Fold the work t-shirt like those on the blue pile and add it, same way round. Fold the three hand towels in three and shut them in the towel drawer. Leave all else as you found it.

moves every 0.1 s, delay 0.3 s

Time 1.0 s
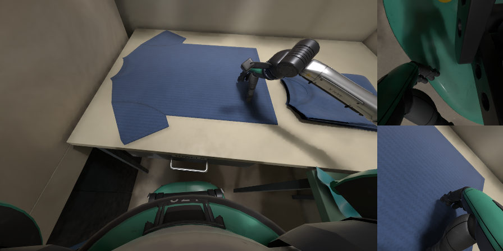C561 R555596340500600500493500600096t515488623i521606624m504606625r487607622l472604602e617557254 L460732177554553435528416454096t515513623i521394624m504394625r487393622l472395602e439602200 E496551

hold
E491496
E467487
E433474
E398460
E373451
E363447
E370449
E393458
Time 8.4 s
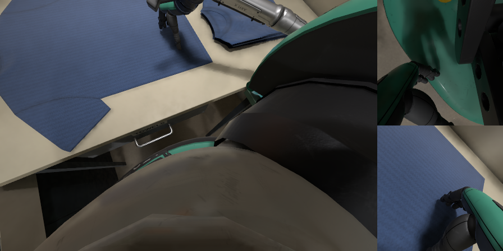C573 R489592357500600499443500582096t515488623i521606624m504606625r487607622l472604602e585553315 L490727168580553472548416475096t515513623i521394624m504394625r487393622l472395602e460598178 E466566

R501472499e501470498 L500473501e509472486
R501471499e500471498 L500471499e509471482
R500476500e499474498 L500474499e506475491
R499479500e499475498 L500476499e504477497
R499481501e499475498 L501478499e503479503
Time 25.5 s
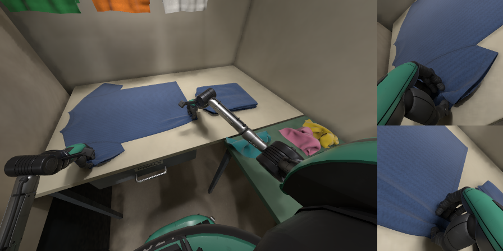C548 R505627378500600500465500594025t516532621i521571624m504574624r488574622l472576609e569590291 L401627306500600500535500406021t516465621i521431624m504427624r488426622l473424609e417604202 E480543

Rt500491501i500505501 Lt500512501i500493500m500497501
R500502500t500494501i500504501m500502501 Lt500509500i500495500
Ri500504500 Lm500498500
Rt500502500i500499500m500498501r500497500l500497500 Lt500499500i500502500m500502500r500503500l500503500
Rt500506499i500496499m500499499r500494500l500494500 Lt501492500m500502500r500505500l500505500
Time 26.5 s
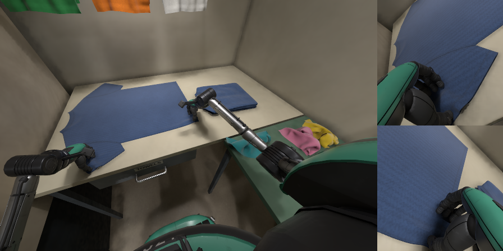C548 R505627378500600500465500594039t515520624i521574625m504576625r488573622l472574609e569590291 L401627306500600500535500406039t515479624i521425625m504425625r488427622l472425609e416604203 E480543

Rt500500501m500495500r500494500l500494500 Lt499504503i500503500r500507500l500507500
Rt500497502i500497500r500494500l500494500 Lt499505503r500506500l500506500
Lt499506503i500501501m500502501r500504500l500504500
Rt500499501i500497500m500498501r500497500l500497500 Lt500503502i500501501r500503500l500503500
Rt500505499i500494499m500497500r500497500l500497500 Lt500497499i500503500m500503500r500503500l500502500
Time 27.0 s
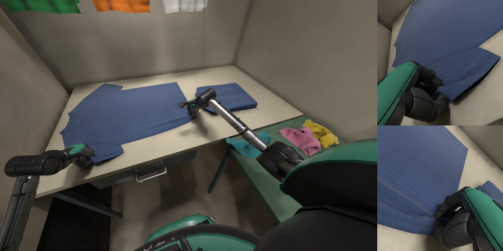C548 R505627378500600500465500594005t517543619i521561623m504566624r488565622l472567609e569590291 L401627305500600500535500406003t517455619i521438623m504436623r488435622l472433609e417604202 E480543

Rt500509497i500493498m500496499 Lt501492497i500505498m500504499r500503500l500503500
Rt501516493i499489496m500494498r500497500l500497500 Lt501487495i500508498m500506499
Rt502517492i499488495m500494498 Lt502486494i499509497m500506498r500502500
Rt502518491i499486495m500494498r500498500 Lt502483492i499512496m500506498l500501500
Rt502518491r500498500l501498500 Lt502481491i499513495m500506498r500502500l500502500
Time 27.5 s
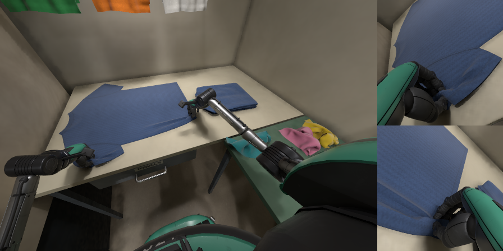C548 R505627378500600500465500594003t517543621i521558624m504562624r488560622l472562609e569590291 L401627306500600500535500406002t516457621i521441624m504439624r488441622l472438609e417604202 E480543

Rt502519491i500485495m500495499
Lt503481490i500514495m500506498r500502500l501502500
Rt502520490i500484494m500494498r500498500l500499500 Lt503480490i500515495r500502500l501502500
Ri499483494m501493498l500498500 Lm501506498
Rt502521490r500498500 Li498516494
Lt502480490m501506498r500502500l500502500
Rt502522489i498483493m500493497r500499500l500499500 Lt502479490
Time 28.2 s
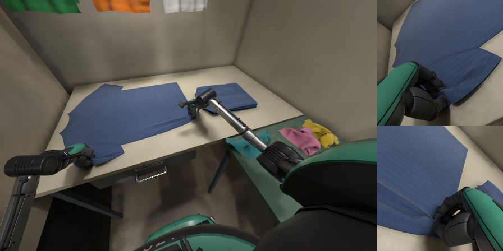C548 R505627378500600500465500594000t517544621i522558625m504558624r488556622l473558609e569590291 L401627306500600500535500406000t517455621i522441625m504444623r488445622l473443609e416604202 E480543

Ri498482493r500498500l500498500 L500501500i499517494
Lm500507497
Rt502523489 Lt503479489i499518493r500501500
Rm500493497 Lt503478489l500501500
R500501500m500492497 L500499500i499518493
R500499499i498481492 L500497500
R501496499t502523488r500499500l500499500 L500493499r500501500
R501494498 L500490499t503478488i500519493m501508497
R501492498t501523488m501493497 L501488498l500501500
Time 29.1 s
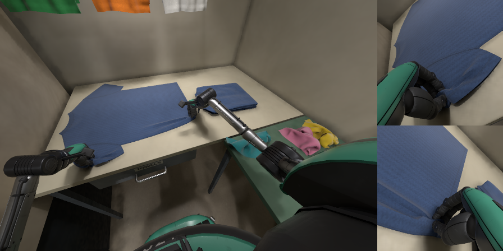C548 R505626378500600500465500594000t517544622i522558626m504557624r488552622l473554609e569590291 L401627305500600500535500406000t516454621i520440625m504445624r488448622l473446609e416604202 E480543

R501492498 L501488498
R501493498 L500490499t502477488i497519492r500501500
R500495499r500499500l500499500 L500493499
R500497499 Lm500507497
R500498500 Ll500501500
